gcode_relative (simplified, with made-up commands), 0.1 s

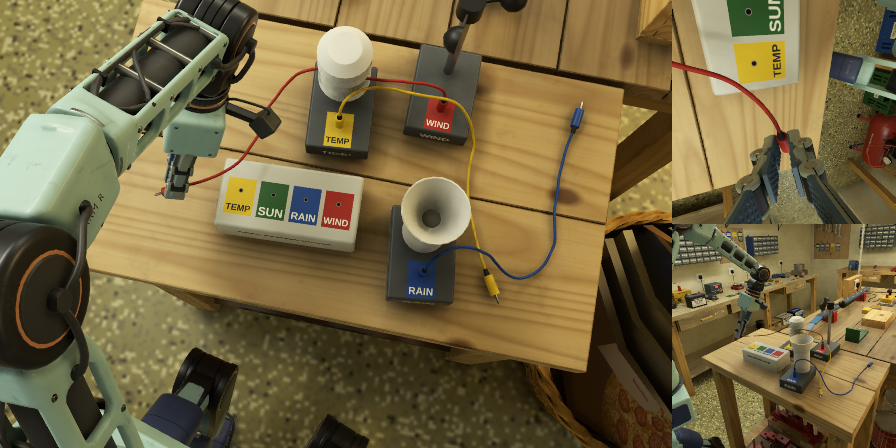R 387 214 111, -41 13 -90, -81 -51 29, 12. Base. Camera 256 -83 1025, 19 10 -98, 46 -89 0

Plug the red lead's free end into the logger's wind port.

G91 G1 X-2.8 Y-18.4 Z5.5 A-5.9 B-1.7 C2.1 S0.0
